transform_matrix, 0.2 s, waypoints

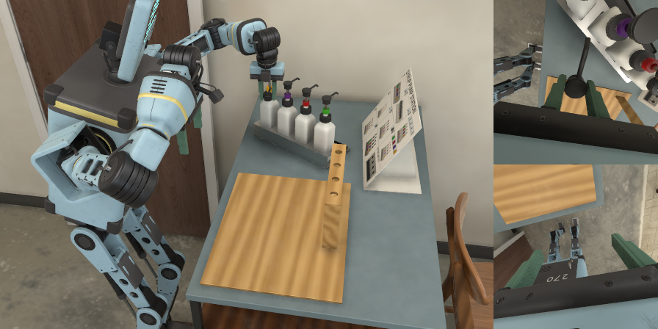R 318 -181 433, 0 0 -100, 0 -100 0, 110. L 416 351 258, 1 0 -100, 100 3 1, 32. Base. Camera 716 -1235 1172, -19 78 -60, 98 21 -4
right matrix: 1.000 0.000 -0.003 0.318 0.000 -1.000 -0.001 -0.181 -0.003 0.001 -1.000 0.433; gripper: 0.110
left matrix: -0.026 1.000 0.011 0.416 1.000 0.026 0.000 0.351 0.000 0.011 -1.000 0.258; gripper: 0.032
base: 0.000 0.000 0.000

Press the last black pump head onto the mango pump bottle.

right matrix: 1.000 0.000 -0.001 0.317 0.000 -1.000 0.000 -0.181 -0.001 0.000 -1.000 0.433
left matrix: 0.131 0.991 0.010 0.407 0.991 -0.131 0.011 0.393 0.012 0.008 -1.000 0.275; gripper: 0.000
